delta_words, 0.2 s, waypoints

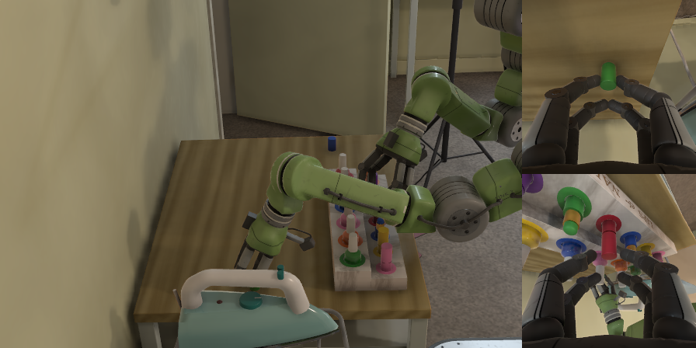R 194 847 1293, -49 78 -39, 63 0 -78, 30, tips 18 -23 147, 18 23 147, -18 19 145, -18 -19 145. L -78 907 1132, -42 90 7, -16 0 -99, 16, tips 19 15 146, 18 -17 147, -18 -7 143, -18 6 143. Base. Camera 946, -3 52 86, 100 5 0

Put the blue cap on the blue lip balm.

R left 4 up 33 away 12 cw 1 open 1t500500499i500500500m500503501r500498501 L right 4 up 8 away 3 tipaway 0 close 15t500487495i500520492m500507497r500492497 B500500500
